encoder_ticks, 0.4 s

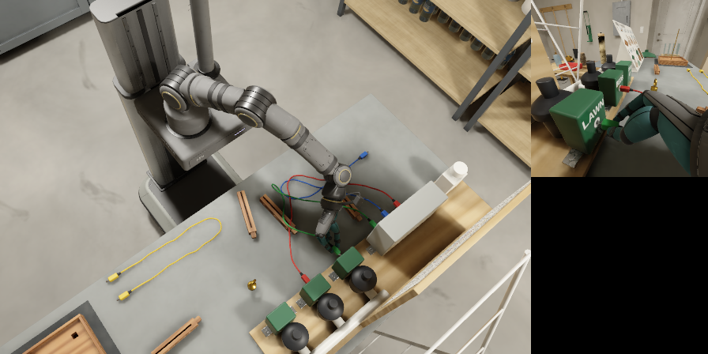R joints -18 60 9 72 101 -61 1, 652 92 63, 71 -3 -71, -4 -100 0, 2, tips 13 29 104, 13 50 106, 5 37 54. Torso joints 564. Base. Camera 804 -352 1350, -32 30 -90, 63 78 4
1839,2735,2151,2864,3196,1357,2061,2,13,29,104,13,50,106,5,37,54,564,0,0,2048

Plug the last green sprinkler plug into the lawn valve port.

1840,2745,2152,2843,3199,1355,2050,0,14,44,100,16,35,101,5,37,53,564,0,0,2048
